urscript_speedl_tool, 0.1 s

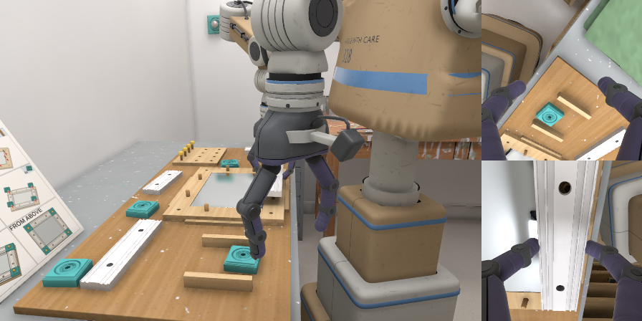R 73 300 821, 0 100 0, 99 0 -14, 46, tips 0 -31 146, 0 32 146. L 54 204 354, 0 100 1, -84 0 -54, 80, tips 0 48 146, 0 -48 146. Base. Camera 374, -1 30 95, 100 3 0

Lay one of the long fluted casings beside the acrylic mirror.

speedl(in_tool([-0.007, 0.007, 0.021, 0.00, 0.00, 0.00]), a=5) # right
rq_move(192) # right
set_thumb([0.000, 0.000, 0.000]) # right
set_index([0.000, 0.000, 0.000]) # right
speedl(in_tool([0.000, 0.000, 0.000, 0.00, 0.00, 0.00]), a=5) # left
rq_move(93) # left
set_thumb([0.000, 0.000, 0.000]) # left
set_index([0.000, 0.000, 0.000]) # left
set_base([0.000, 0.000, 0.00])
